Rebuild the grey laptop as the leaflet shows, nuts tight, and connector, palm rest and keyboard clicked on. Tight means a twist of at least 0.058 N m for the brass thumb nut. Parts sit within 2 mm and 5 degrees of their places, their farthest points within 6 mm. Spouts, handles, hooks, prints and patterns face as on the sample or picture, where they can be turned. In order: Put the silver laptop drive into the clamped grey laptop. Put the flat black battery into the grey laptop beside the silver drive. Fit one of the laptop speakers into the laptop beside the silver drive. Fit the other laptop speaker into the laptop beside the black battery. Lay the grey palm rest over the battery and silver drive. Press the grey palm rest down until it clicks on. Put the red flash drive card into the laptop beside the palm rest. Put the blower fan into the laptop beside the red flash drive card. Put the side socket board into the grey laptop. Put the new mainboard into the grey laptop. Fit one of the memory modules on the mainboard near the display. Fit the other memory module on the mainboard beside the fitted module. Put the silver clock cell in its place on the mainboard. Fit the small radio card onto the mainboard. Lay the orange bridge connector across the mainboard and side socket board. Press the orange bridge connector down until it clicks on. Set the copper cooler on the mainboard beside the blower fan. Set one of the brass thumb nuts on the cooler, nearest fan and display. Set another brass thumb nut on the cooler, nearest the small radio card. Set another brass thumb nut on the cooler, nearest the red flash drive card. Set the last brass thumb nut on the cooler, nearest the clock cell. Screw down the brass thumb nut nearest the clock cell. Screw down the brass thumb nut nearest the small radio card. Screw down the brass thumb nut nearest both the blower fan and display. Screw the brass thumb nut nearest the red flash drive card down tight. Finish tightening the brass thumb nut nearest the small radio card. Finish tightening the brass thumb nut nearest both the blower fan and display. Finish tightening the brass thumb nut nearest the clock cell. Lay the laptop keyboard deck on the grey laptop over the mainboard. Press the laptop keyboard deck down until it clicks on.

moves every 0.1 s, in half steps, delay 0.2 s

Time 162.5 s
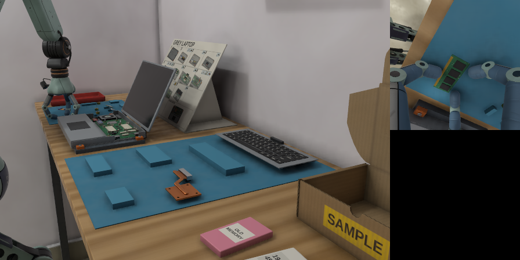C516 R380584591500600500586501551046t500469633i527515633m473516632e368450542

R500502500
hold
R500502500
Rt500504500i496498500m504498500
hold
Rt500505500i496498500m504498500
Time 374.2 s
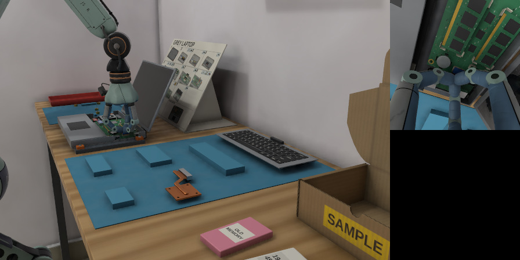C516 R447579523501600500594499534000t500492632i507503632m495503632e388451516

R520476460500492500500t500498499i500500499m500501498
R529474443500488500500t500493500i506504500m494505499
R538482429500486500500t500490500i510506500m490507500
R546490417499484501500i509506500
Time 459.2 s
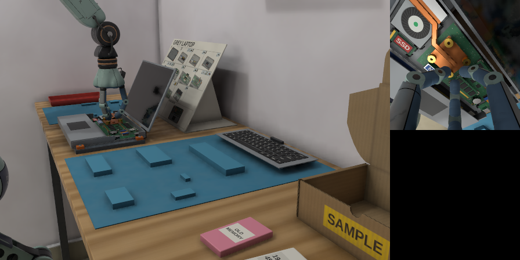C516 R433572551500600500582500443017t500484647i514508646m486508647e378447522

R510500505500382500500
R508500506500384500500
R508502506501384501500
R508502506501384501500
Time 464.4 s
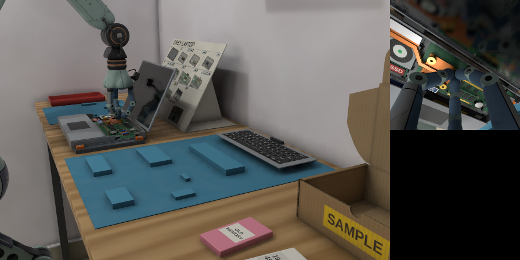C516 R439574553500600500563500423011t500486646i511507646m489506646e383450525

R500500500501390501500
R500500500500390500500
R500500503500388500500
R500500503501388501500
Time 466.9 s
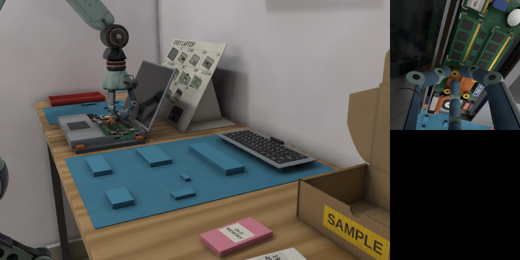C516 R438574554500600500403500476017t500484647i514508647m486508646e383450525

R500502500500508500500t500500499i496497500m504497500
R500502500500546500500t500499500i500500499m504497500
R499502501500588500500t500505498i495497497m504498497
R500502503499608499500t500508497i492496495m506496495
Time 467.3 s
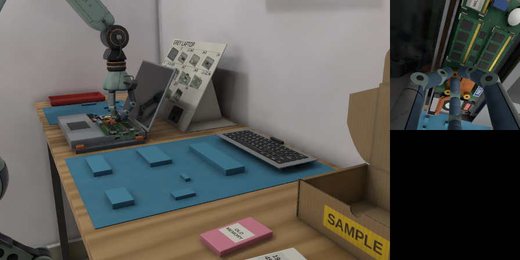C516 R438575554500600500401500483009t500487647i511506648m490506647e383450525

R501502501499612499500
R500502500500610500500i493496497m504497498
R500504500500612500500m504498499
R501504501500610500500i494497497m504497498
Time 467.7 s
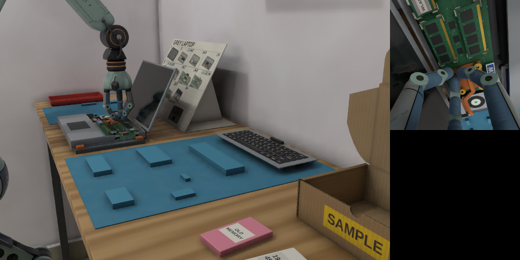C516 R438574554501600500419500559002t500490645i508505645m493504644e383450525

R501506501500610500500t500504498i493497496m505497497
R501506501500612500500t500505498i492496496m506496496
R500506500500612500500t500506497i491496495m507496495
R500506500500610500500t500507497i490495494m508495495
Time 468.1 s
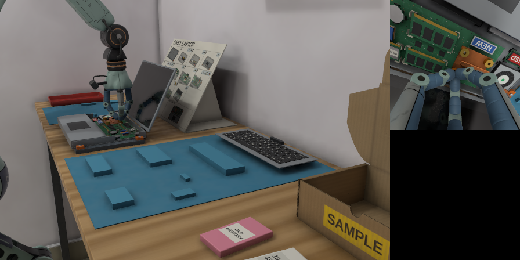C516 R438574554501600500489500599000t500492645i508504645m493504644e383450525

R500506500500612500500t500507496i489495493m510495494
R500506500500610500500
R500506500500610500500t500509495i487493492m512493492
R500506500500612500500
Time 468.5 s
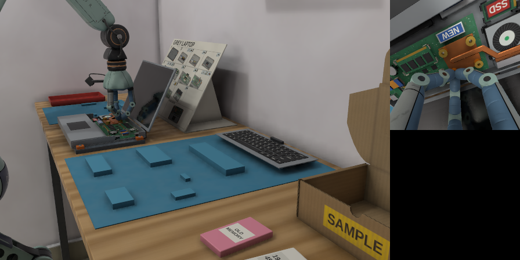C516 R439574554500600500566500575000t500492645i508504645m493504644e383450525

R500504500500610500500t500511494i485492490m514492491
R500506500500612500500
R499506501500612500500t500512493i483491488m516491489
R499506501500610500500
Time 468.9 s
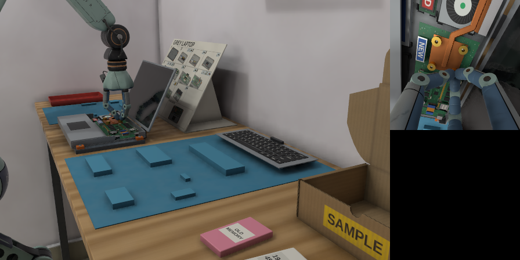C516 R439574553500600500600500500000t500492645i508504645m493504644e384450525

R499506501499610499500
R500506503499610499500
R500504503501606499500
R501498501501566499500t500507496i488494492m510494493
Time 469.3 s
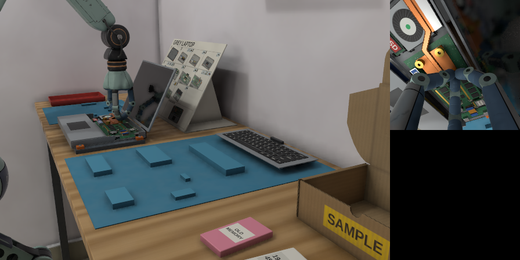C516 R438575553500600500568500426000t500492645i508504645m493504645e383450525

R501494501500514500500t500498500i498500498m500499499
R503494503500458500500t500492502i506504502m493503502
R501496501500412500500t500491502i508505502m492504502
R500500500500394500500i507504502
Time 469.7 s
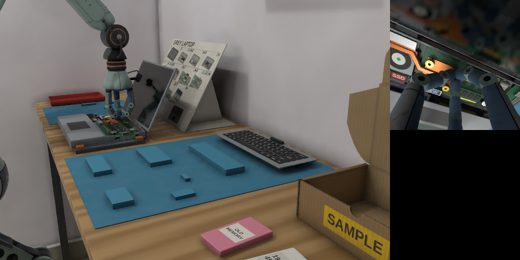C516 R439574553500600500540500409001t500491644i507504644m493504645e383450525

R501502501500390500500i503502501m497502501
R501500501501390501500
R500500503501390501500
R499500501500390500500
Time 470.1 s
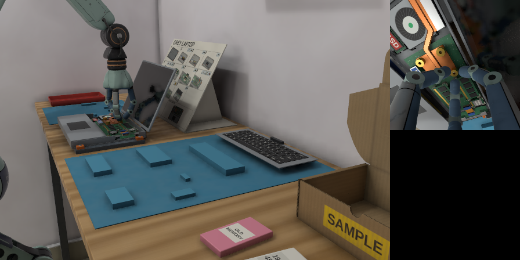C516 R439574554500600500594500465017t500483646i514508647m486508647e383450525

R499500501500388500500
R500500500500390500500
R500500500500388500500
R499500501499390501500
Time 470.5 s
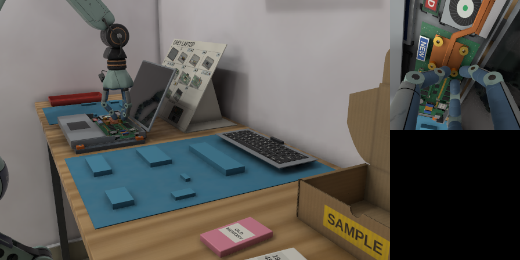C516 R439574554500600500589500546017t500483646i514508647m486508647e383450525

R499500501499390501500
R500500500501390501500
R500500500501390501500
R499500499500390500500
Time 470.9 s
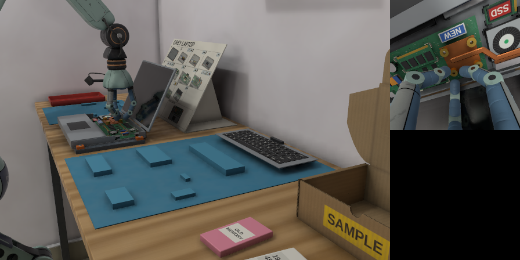C516 R438574554500600500525500597017t500483646i514508647m486508647e383450525

R497500500500390500500
R497500500500390500500
R500502500500388500500
R500502500500388500500
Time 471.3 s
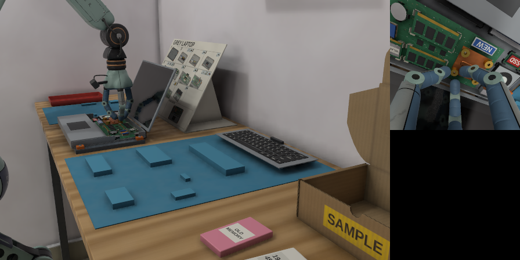C516 R438574554500600500446500584017t500483646i514508647m486508647e383450525

R499502499501390501500
R500502497501390501500
R500504497500396500500
R500502500500438500500
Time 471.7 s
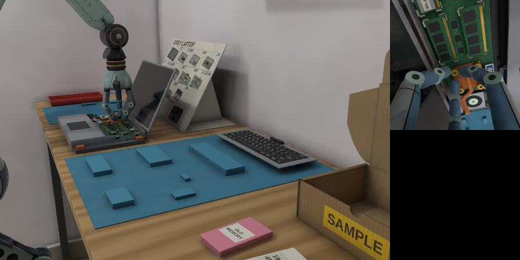C516 R438574554500600501401500515017t500483646i514508647m486508647e383450525

R500500500500476500500
R500500500
hold
Rt500505500i495497500m504497500
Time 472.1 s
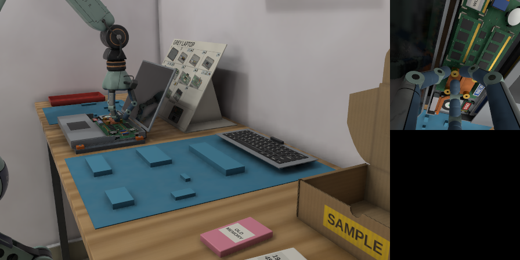C516 R438575554500600500403500476017t500483646i514508647m486508647e383450525

R500502500
Rt500505500i495497500m505497500
R500502500t500501500i499499500m505498500
R500502500500508500500t500499500m503499500
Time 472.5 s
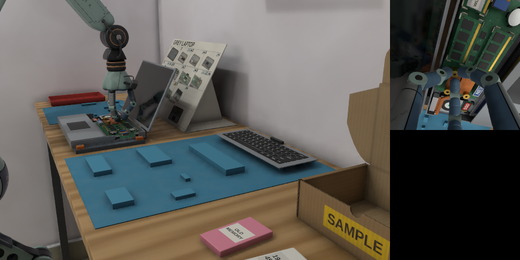C516 R438575554500600500403500476009t500487647i511506647m489506647e383450525

R499504501500548500500t500506497i491495495m507496495
R500504500499588499500
R501502501499606499500m505496496
R501504501500610500500m503497498
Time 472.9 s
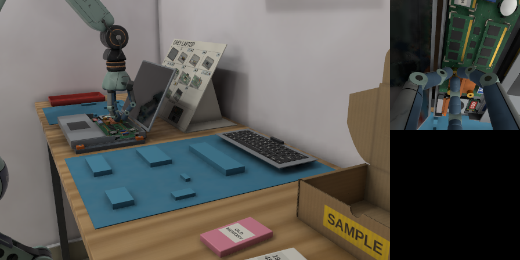C516 R438575554500600500401500510005t500488646i509505646m493505645e383450525

R501506501500614500500m505497498
R501506501500612500500t500504498i493496496m506497497
R501506501500612500500t500504498i492495495m507496496
R501506501500614500500
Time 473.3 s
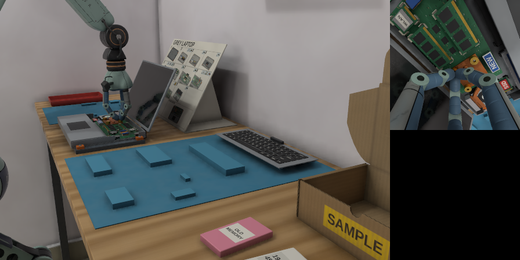C516 R438575554500600500440500580001t500491645i508504645m493504645e383450525

R501506501500612500500t500506497i490495494m509495495
R501506499500614500500i489494494m510495494
R501506499500612500500t500508497i488494493m511494494
R500506500500614500500t500508496i487493492m512493493
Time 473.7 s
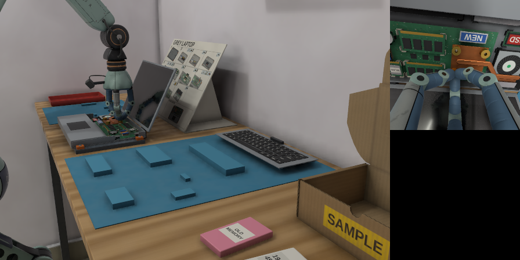C516 R439575554501600500519500598000t500491645i508504645m494504645e383450525

R500506500500612500500t500509495i486493491m513493491
R500506500500610500500t500510494i485492490m514492490
R500506500500610500500i484491489m515492490
R500506500500612500500t500511494i483491489m516491489
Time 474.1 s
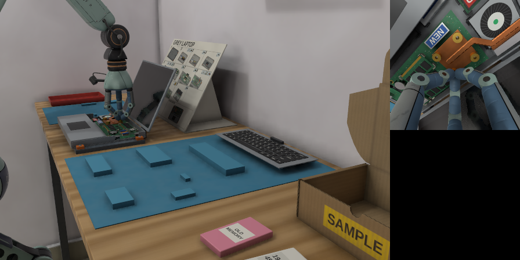C516 R439575554500600500586500550000t500491645i507504645m494504645e383450525

R499506501500612500500t500512493i482490487m517491488
R499506501500612500500
R499506501500610500500
R499506501499612499500
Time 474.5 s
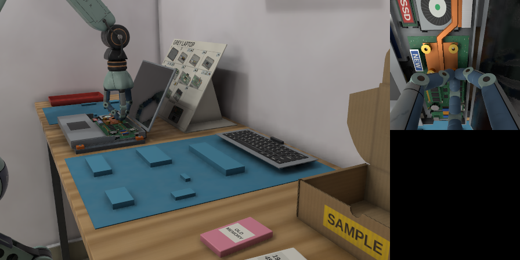C516 R439575553500600500595500470000t500491645i507504645m493504645e384450525

R499506501499614499500
R499504501501604499500i482490488m516491488
R500498503501564499500t500507496i488493492m511494492
R500494503500518500500t500499500i498500498m501500498
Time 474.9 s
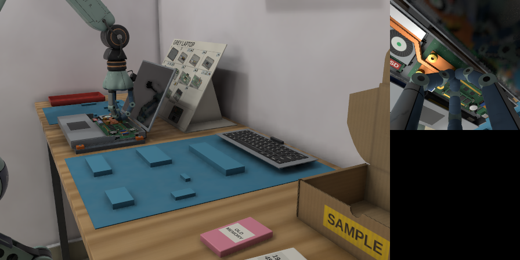C516 R438575553500600500544500410000t500492645i507504645m493504645e383450525

R501494504500458500500t500493502i506504501m493504501
R503496503500412500500t500492502i508505501m492504502
R501500501500394500500i507504502
R500502500501392501500
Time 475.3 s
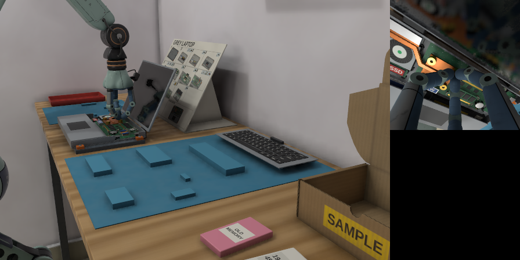C516 R439574554500600500564500423010t500486646i511507646m489506645e383450525

R500502500501392501500m499501500
R501500501500390500500
R500500503500390500500
R499500501499392501500
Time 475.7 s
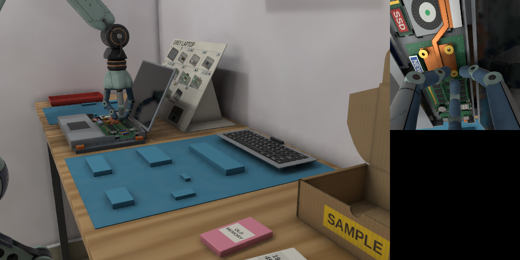C516 R439574554500600500600500496017t500484646i514508647m486508646e383450525

R500500500499388501500
R500500500501388501500
R499500501501390501500
R499500501500390500500
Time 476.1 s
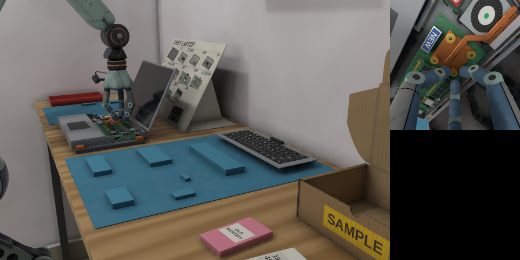C516 R439574554500600500570500571017t500484646i514508647m486508646e383450525

R499500501500390500500
R500500500500388500500
R499500499500388500500
R499500499499390501500
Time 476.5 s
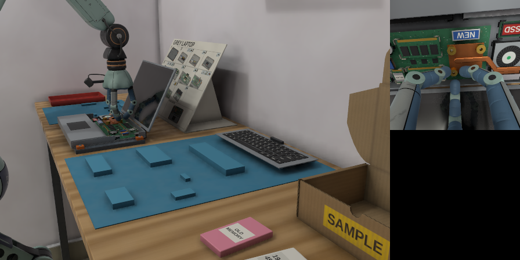C516 R438574554500600500494500600017t500484646i514508647m486508646e383450525

R499500499499392501500
R500500500501390501500
R500502500501388501500
R499502499500388500500
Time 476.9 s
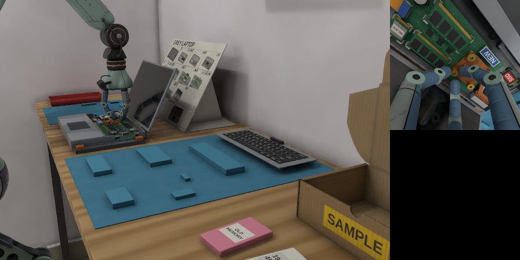C516 R438574554500600500422500563017t500484646i514508647m486508646e383450525

R499504499500390500500
R499504499500398500500
R500502500500436500500
hold
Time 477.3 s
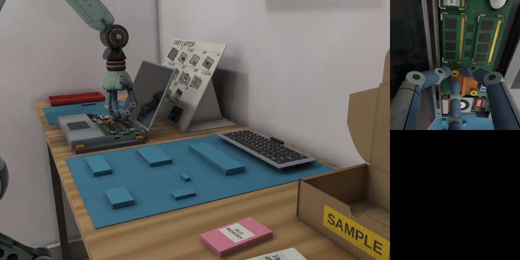C516 R438575554500600500401500486017t500484646i514508647m486508646e383450525

hold
R500500500500500500500
hold
Rt500505500i496497500m504498500
hold
R500502500t500505500i495497500m504498500
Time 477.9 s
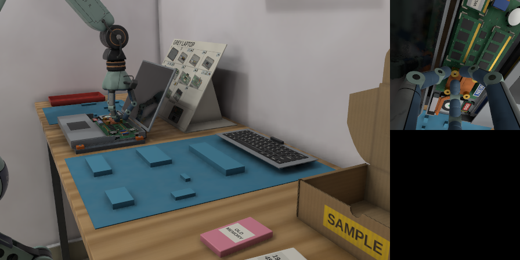C516 R438575554500600500403500476015t500485646i514508647m486508646e383450525

R499504499t500499500i495497500m504497500
R499504499501508501500t500499500i499500500m504497500
R500504500500546500500t500502500i498499499m501500500
R501504501500588500500t500508497i492495495m506497496
